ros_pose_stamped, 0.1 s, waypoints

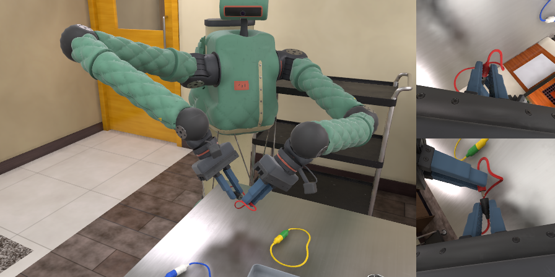R 822 -334 72, 35 45 -82, 32 -88 -35, 14. L 867 -311 70, -15 -62 -77, 26 -77 58, 13. Camera 1547 -630 536, -89 27 -37, 29 96 0
right_pose: {position: {x: 0.8225, y: -0.3344, z: 0.0718}, orientation: {x: -0.947, y: -0.120, z: -0.213, w: 0.210}}
right_gripper: {position: 0.0138}
left_pose: {position: {x: 0.8667, y: -0.3109, z: 0.0697}, orientation: {x: 0.935, y: 0.099, z: -0.116, w: 0.321}}
left_gripper: {position: 0.0126}

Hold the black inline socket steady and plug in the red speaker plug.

right_pose: {position: {x: 0.8224, y: -0.3344, z: 0.0718}, orientation: {x: -0.947, y: -0.120, z: -0.213, w: 0.210}}
right_gripper: {position: 0.0004}
left_pose: {position: {x: 0.8658, y: -0.3112, z: 0.0697}, orientation: {x: 0.935, y: 0.098, z: -0.116, w: 0.322}}
left_gripper: {position: 0.0000}
